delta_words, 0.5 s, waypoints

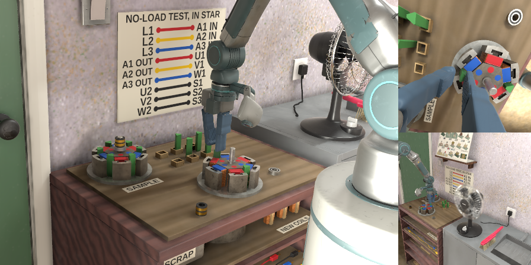R 84 502 1306, 0 100 0, 67 0 -74, 19. Camera 604, 2 34 94, 100 -6 0

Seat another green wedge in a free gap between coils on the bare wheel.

R left 1 down 19
